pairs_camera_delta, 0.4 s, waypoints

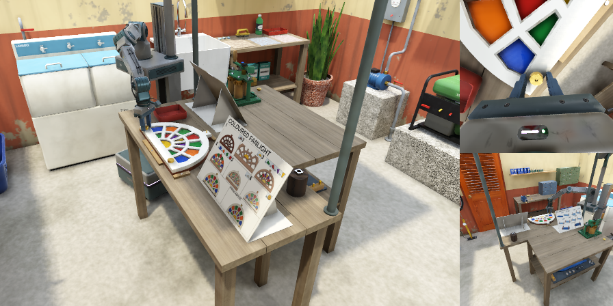R -424 -133 1739, -3 85 53, -38 48 -79, 40. Base. Camera 870, 3 -85 -53

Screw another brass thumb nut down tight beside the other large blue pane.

position x=-1 y=+2 z=+1 rotation rx=+1.9 ry=-48.5 rz=-29.9 | base forward=+0 left=+0 turn_left=+0.0
